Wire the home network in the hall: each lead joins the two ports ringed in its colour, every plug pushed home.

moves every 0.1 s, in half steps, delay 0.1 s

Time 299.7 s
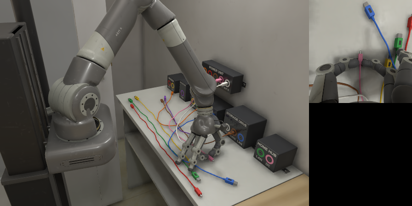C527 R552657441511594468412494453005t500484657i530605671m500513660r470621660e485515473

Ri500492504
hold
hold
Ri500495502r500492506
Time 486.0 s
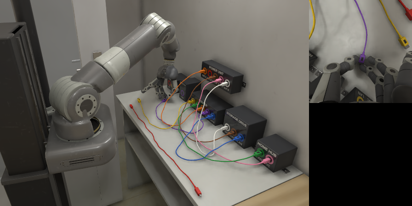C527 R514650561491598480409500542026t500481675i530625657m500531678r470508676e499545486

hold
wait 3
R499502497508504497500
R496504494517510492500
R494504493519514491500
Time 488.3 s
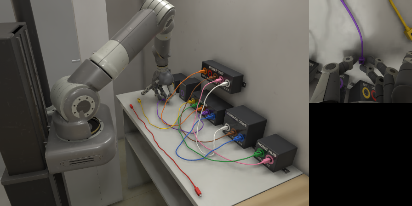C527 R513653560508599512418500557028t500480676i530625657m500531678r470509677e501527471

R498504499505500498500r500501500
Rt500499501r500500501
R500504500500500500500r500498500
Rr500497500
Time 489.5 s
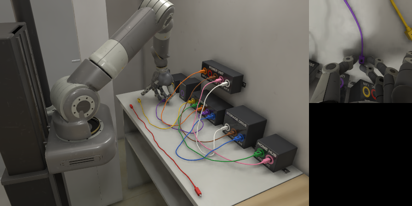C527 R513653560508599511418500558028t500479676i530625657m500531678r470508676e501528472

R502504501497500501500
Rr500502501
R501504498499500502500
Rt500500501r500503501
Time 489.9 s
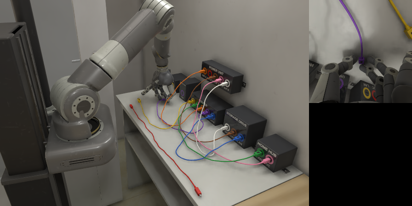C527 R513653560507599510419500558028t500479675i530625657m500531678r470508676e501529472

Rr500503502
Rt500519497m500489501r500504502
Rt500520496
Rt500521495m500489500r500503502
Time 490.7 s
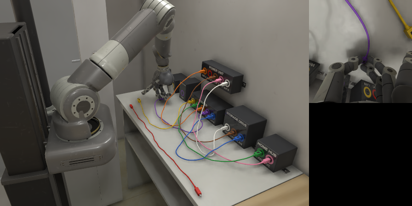C527 R513652560506599510419499558010t500497674i530625657m500530682r470511678e502528471

Rt500511490r500492496
Rt500506491m500486497r500493496
hold
hold
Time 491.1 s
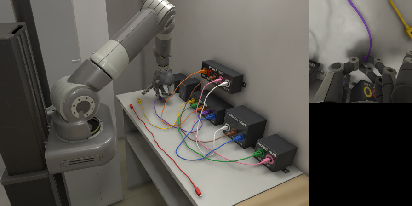C527 R513652560506599510419499558010t500496670i530625657m500530681r470503674e502528471

Rt500496505r500506503
Rt500498505
R498508499t500502504
Rt500503503
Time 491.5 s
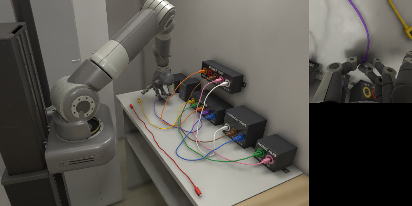C527 R513652560506599510419499558012t500490674i530625657m500526681r470507676e502529471

Rt500506501m500489498
Rt500507498
Rt500509493
R502506496t500509490m500488497
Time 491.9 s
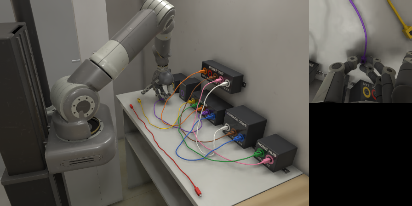C527 R513652560506599510419499558012t500491677i530625657m500527681r470508676e502529471

R501502498t500506490
R501496498t500506490
R501486498t500506492
R498478499t500507496r500501501
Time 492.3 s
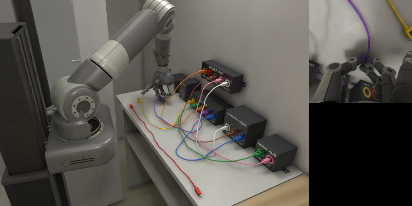C527 R513652560506599510419499558011t500493669i530625657m500527681r470508676e501528471

R496472498t500506498
R496476498t500506499r500502501
R498486499r500501501
hold
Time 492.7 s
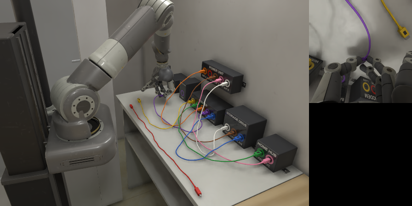C527 R512646560506599510419500558010t500493669i530625657m500527681r470509677e500525470

hold
hold
Rr500508499
Rr500511501
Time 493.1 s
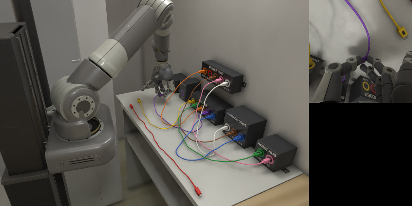C527 R512646560506599509419500558010t500493670i530625657m500527681r470510678e500525470

Rr500519505
Rr500519505
Rr500520504
Rr500520502
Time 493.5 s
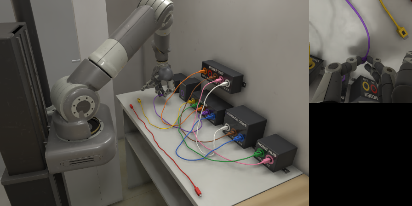C527 R512646560506599509419500558010t500493670i530625657m500527681r470530682e500525470

Rr500520501
Rr500520500
Rr500520499
Rr500520498
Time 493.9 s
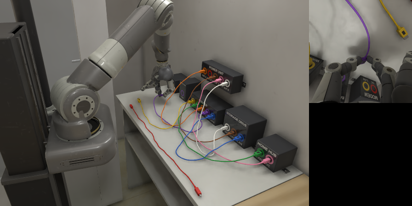C527 R512646560506599509419500558010t500493670i530625657m500527681r470555684e500525470

Rr500520497
Rr500520495
Rt500493504i500499500m500483494r500549479
Rt500504499i500496503m500465484r500542481
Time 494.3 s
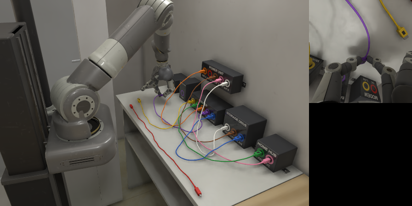C527 R512646560506599509419500558011t500493670i530625657m500527681r470581680e500525470

Rt500517492i500494505m500451473r500522490
Rt500528484i500493505m500453472r500495503
Ri500494504m500455474r500492505
Ri500496503r500492505
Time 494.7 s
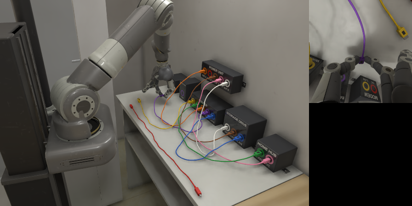C527 R512646560506599509419500558009t500487673i530612668m500520678r470610668e500525470

Rr500492505
Ri500501499r500492505
Rr500493504
hold
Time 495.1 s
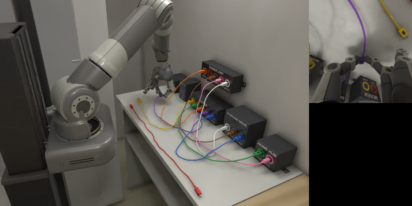C527 R512646560506599509419500558009t500488673i530606671m500520679r470601674e500525470

hold
Ri500507495r500516490
Rr500518489
Rr500518488
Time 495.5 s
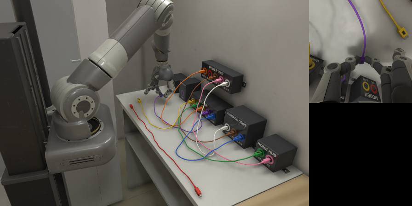C527 R512646560506599509419500558009t500488673i530604673m500520679r470606671e500525470

Ri500507495r500516487
Ri500507495
Ri500507495
Ri500507495
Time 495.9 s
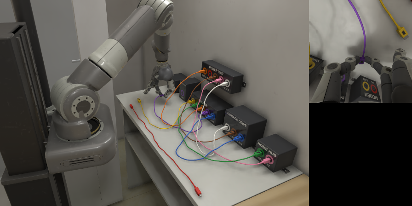C527 R512646560506599509419500558009t500488673i530605672m500520679r470625657e500525470

hold
hold
R509498495508508497500
R519494493517516492500
R521492492520520489500
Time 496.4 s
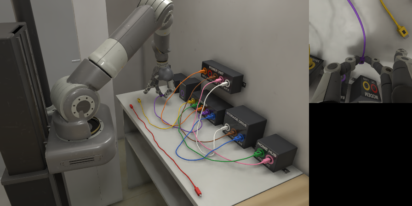C527 R514646559509599513421499562009t500488673i530607671m500520679r470626655e499522467

R518494495520522489500
R515498496520522489500
R513498495520522489500
R513500495519522487500
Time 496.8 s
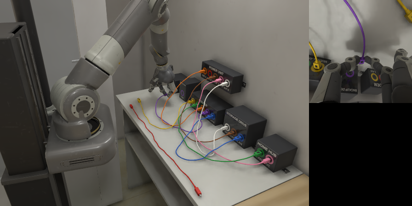C527 R518645559520595526432494574009t500488673i530607671m500520679r470626655e493515466

R514500498517522486500
R515502500517522488500
R519502502515520487500
R519504502511514490500
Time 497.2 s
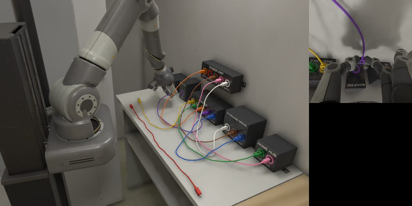C527 R522645558533588534445489583009t500488673i530607671m500520679r470626655e480511472

R520504505508508493500
R517504501
R508502501501502498500
hold
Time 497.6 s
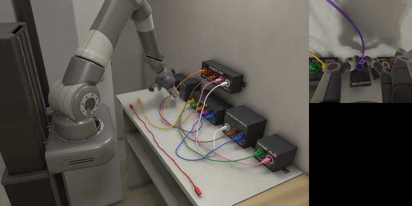C527 R525646559539585536449488585009t500488673i530607671m500520679r470626655e476512475

hold
R506498501
R514498504
R517500506
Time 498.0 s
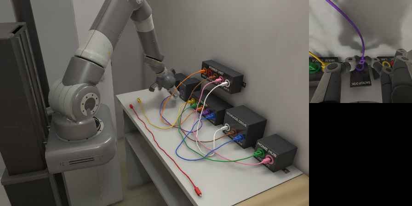C527 R526646559539585536449488585009t500488673i530607671m500520679r470626655e477512475

R516500507
R515498507
R511498505
R509498504
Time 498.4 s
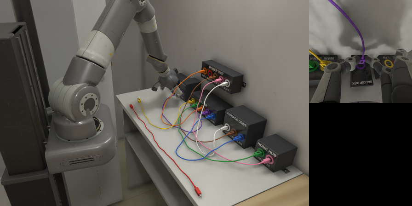C527 R530646561539585536449488585009t500488673i530607671m500520679r470626655e480513475

R507500503
R507500503
R507500503
R510500502
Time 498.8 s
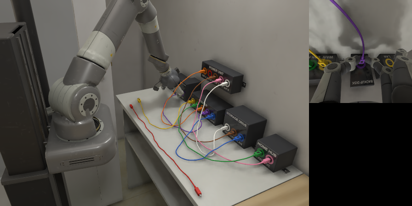C527 R531646562539585536449488585009t500488673i530607671m500520679r470626655e481514475

R512500503500502500500
R511498505
R513498506
R511498505500500500500
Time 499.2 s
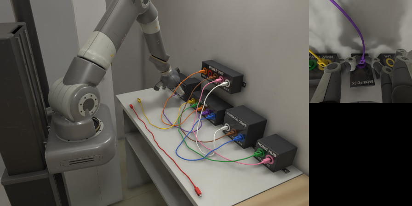C527 R532646562539585535450488586009t500488672i530607671m500521679r470626655e482515475

hold
hold
hold
hold
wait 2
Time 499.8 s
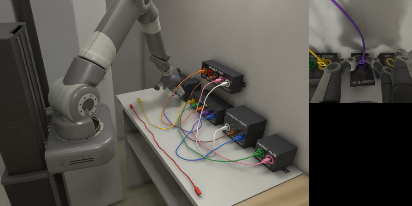C527 R532646562539585535450488586009t500489672i530607671m500521679r470626655e482515475

hold
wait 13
R513498506
R515498507
R516498507
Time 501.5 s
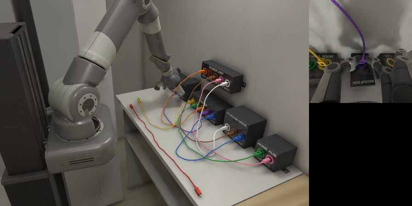C527 R533646562539585535449488585009t500489672i530607671m500521679r470626655e483515475

R513500506
R513498506
R513498506
hold
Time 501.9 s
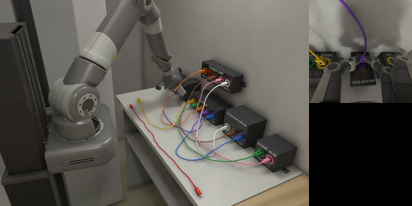C527 R534646563539585535450488585009t500489672i530607671m500521679r470626655e484516475

hold
hold
hold
hold
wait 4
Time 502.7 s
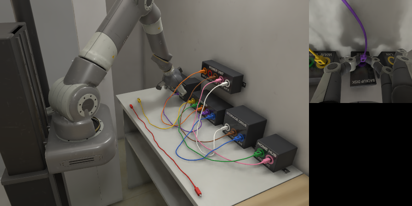C527 R535646563539585535450488586009t500489672i530607671m500521679r470626655e484516475

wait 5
R504500500
R503500499
R502500501
hold
hold
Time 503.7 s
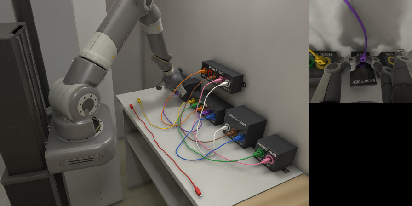C527 R535646563539585535450488586009t500489672i530607671m500521679r470626655e484516475

hold
hold
hold
hold
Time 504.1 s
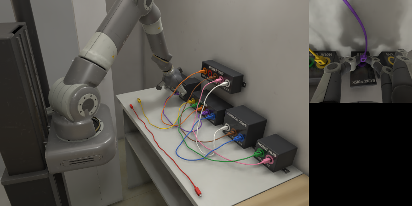C527 R535646563539585535450488586009t500489672i530607671m500521679r470626655e484516475

Rt500489508i500507495m500507500
Rm500510500
Rt500488507i500507495m500510499
Rt500486506i500507495m500509500
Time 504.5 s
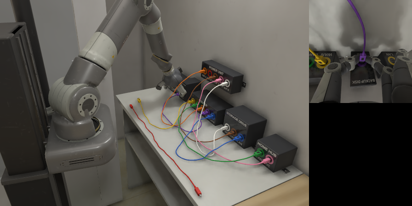C527 R534646563539585535450488586020t500484677i530610669m500527679r470626655e484516475

Rt500487503i500507495m500501500
Rt500490501i500507495m500497501
Rt500496497i500507494m500495501
Rt500502494i500507494
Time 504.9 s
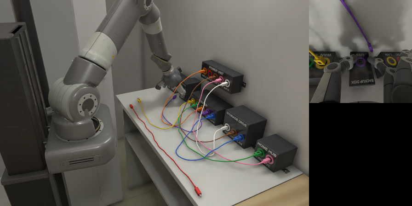C527 R534646564539585535450488586029t500477679i530617664m500530679r470626655e484516475

Rt500506493i500508493
Rt500512493
R502498501t500514496
Rt500514500
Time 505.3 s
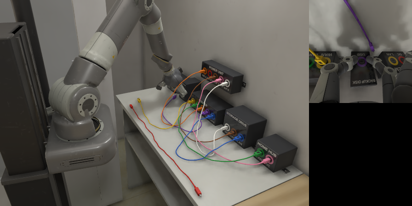C527 R535646563539585535450488586018t500485671i530625656m500527680r470626655e484516475

Rt500502504
Rt500494505m500501499
R498500499t500491504
Rt500487504
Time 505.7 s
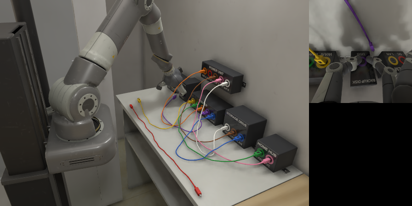C527 R535646563539585535450488586014t500490674i530626656m500527679r470626655e484516475

R500500500t500484504
Rt500483503
hold
Rt500494501
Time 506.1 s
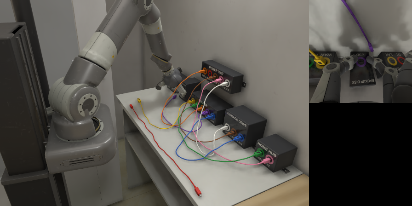C527 R534646563539585535450488586028t500476677i530626656m500528679r470626655e484516475

R497498497t500504499
R486496492t500513497
R472492489497494503500t500514497
R464488488490484507500t500507499
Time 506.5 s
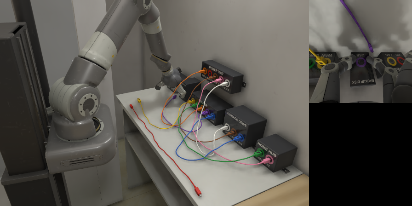C527 R532645562539585535449488585024t500480676i530626656m500528679r470626655e482514474

R466486489487478509500t500501500
R467484496486474511500m500501499
R467482500486474511500
R469482501484474510500
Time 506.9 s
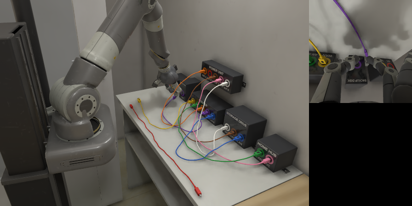C527 R524642561527591532436492576020t500484676i530626656m500528678r470626655e490513466

R471484500487476509500
R475486502490484507500
R482490501493490506500
R489494500
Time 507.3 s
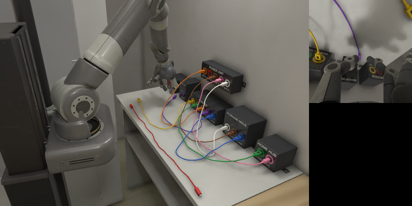C527 R517639561518595527425495566021t500484676i530626656m500529678r470626655e495515463

R496498500499498502500
hold
hold
hold
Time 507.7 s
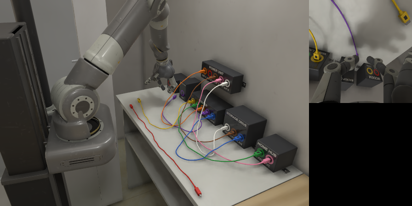C527 R516638561516595527424495565021t500484676i530626656m500529678r470626655e495515463

hold
hold
R501500498
R503500499
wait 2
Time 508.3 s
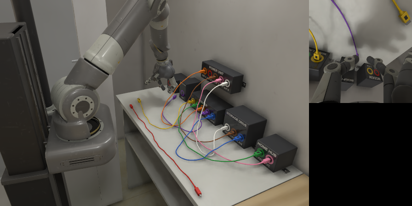C527 R517639561516595527424495565021t500484676i530626656m500529678r470626655e495515463

hold
Rt500496502m500503502
Rt500482506m500518505r500500501
Rt500454508i500499500m500536505r500499501
Rt500435501i500499501m500552499r500498502
Rt500445496
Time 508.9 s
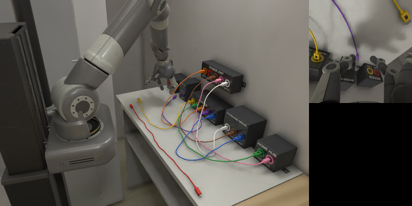C527 R517639561516595527424495565075t500457684i530625657m500555684r470625657e495515463

Rt500464493m500525495r500502498
Rt500482494m500511497r500502498
Rt500490496m500506498
Rt500493497
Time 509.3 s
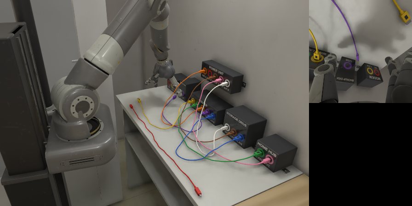C527 R517639561516595527424495565152t500412678i530625657m500589679r470623659e495515463

Rt500505498m500493499r500502498
Rt500511499m500488500
Rm500489500
Rt500509499m500489500
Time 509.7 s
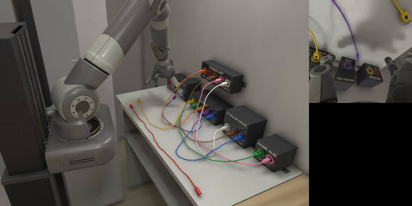C527 R517639561516595527424495565139t500417677i530625657m500580678r470622659e495515463

Rt500508500m500489500
Rt500507500m500489500
Rt500507500m500489500
Rt500507500m500489500
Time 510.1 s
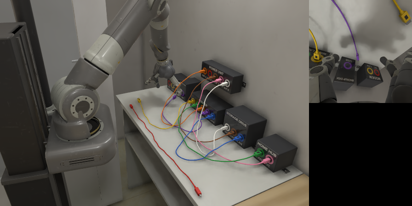C527 R517639561516595527424495565118t500426676i530625657m500567678r470622659e495515463

Rt500507500m500489500
Rt500508500m500489500
Rt500509500m500489500
Rt500509499m500488495
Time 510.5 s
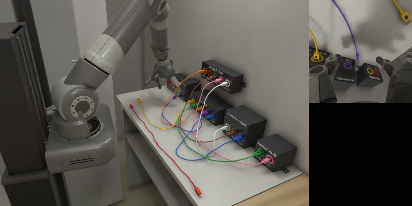C527 R517639561516595527424495565096t500434676i530625657m500553678r470622659e495515463

Rt500509500m500488490
Rt500509499m500487483
Rt500509500m500489487
Rt500509499m500490492
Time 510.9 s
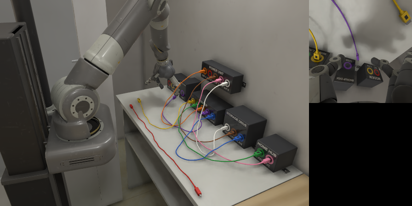C527 R517639561516595527424495565068t500444676i530625657m500536665r470622659e495515463

Rt500512492m500490498
Rt500512487m500489499
Rt500512484m500495500
Rt500511489m500495500
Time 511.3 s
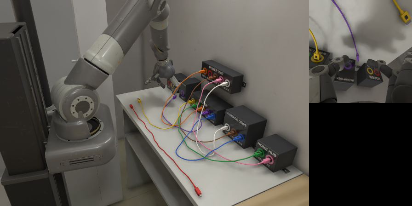C527 R517639561516595527424495565041t500459667i530625657m500524660r470622659e495515463

Rt500509494
Rt500507498
Rt500505500
Rt500505501
